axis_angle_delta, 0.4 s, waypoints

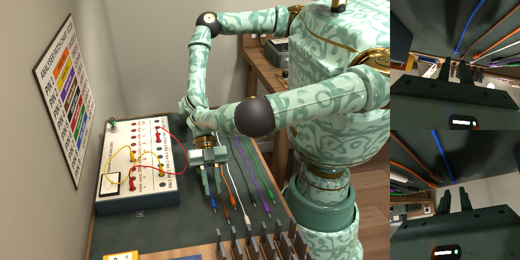R 464 -245 42, -1 -79 -61, 100 -1 -1, 21. L 466 202 42, 1 78 -62, -100 1 0, 21. Base. Camera 576 848 699, -9 -82 -56, -99 15 -6

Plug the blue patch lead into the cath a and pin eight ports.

right position: 0.2 -0.5 -2.8; rotation: 0.25 -0.14 0.96 0.1
left position: 0.3 0.6 -2.8; rotation: -0.30 -0.50 -0.82 0.1
base: 0.0 0.0 0.0
